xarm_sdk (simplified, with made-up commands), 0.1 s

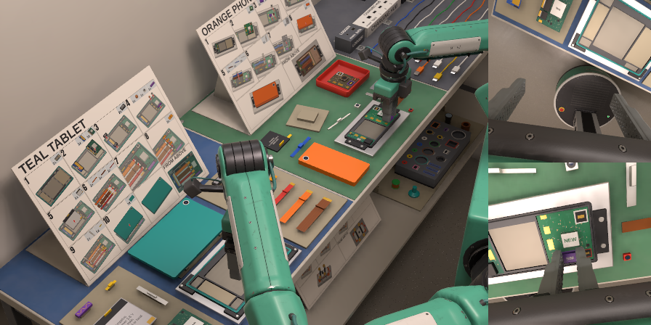R 391 -464 30, 1 0 -100, -27 -96 0, 17. L 511 246 227, 0 0 -100, 0 -100 0, 110. Base. Camera 137 1173 1318, 28 -70 -66, -94 -34 -4
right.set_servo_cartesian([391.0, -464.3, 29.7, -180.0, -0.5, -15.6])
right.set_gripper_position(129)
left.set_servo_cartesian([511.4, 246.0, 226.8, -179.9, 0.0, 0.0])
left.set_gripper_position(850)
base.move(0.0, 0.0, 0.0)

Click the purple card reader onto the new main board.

right.set_servo_cartesian([391.2, -464.4, 28.6, -180.0, -0.5, -15.6])
right.set_gripper_position(245)
left.set_servo_cartesian([511.5, 246.1, 226.8, -179.9, 0.0, 0.0])
base.move(0.0, 0.2, 0.0)
